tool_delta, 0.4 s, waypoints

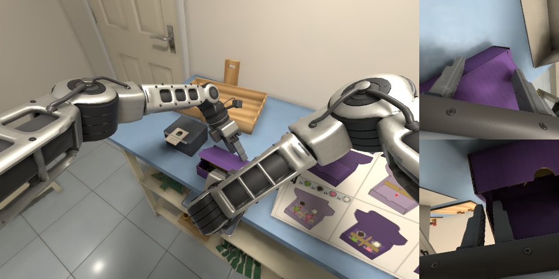R 89 441 286, 44 56 70, -85 -1 53, 13. L 90 444 379, 49 82 -31, 32 -49 -81, 66. Base. Camera 511, 0 71 70, 100 0 0

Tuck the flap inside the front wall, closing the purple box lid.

R500500473501500500500 L500500500500500500500 B500500500
